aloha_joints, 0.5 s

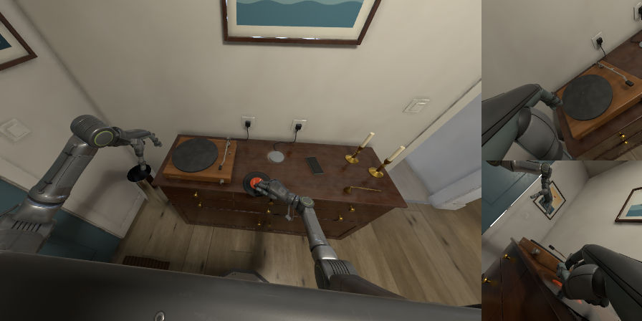R joints 13 3 60 99 -58 -109, 609 -56 806, 38 64 -66, 33 58 75, 0, tips 41 88 123, 25 95 149, 5 70 151, -11 39 80, -23 40 74. L joints 14 52 122 45 -89 29, 564 446 1097, 0 0 -100, -100 0 0, 114, tips 18 13 147, 28 -124 148, 8 -124 149, -12 -47 79, -26 -46 71. Torso joints 886. Camera 131 10 1611, 65 6 -76, 10 -100 0
[0.250, 0.911, 2.132, 0.780, -1.551, 0.498, 1.00, 0.018, 0.013, 0.147, 0.028, -0.124, 0.148, 0.008, -0.124, 0.149, -0.012, -0.047, 0.079, -0.026, -0.046, 0.071, 0.233, 0.048, 1.039, 1.733, -1.008, -1.896, 0.00, 0.041, 0.088, 0.123, 0.025, 0.095, 0.149, 0.005, 0.070, 0.151, -0.011, 0.039, 0.080, -0.023, 0.040, 0.074, 0.886]

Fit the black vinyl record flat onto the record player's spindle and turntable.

[0.248, 0.914, 2.134, 0.782, -1.549, 0.501, 1.00, 0.018, 0.013, 0.147, 0.028, -0.124, 0.148, 0.007, -0.124, 0.149, -0.012, -0.047, 0.079, -0.025, -0.046, 0.071, 0.120, 0.039, 1.289, 1.615, -1.016, -1.717, 0.00, 0.041, 0.087, 0.123, 0.025, 0.096, 0.149, 0.005, 0.061, 0.147, -0.011, 0.039, 0.080, -0.022, 0.041, 0.074, 0.886]
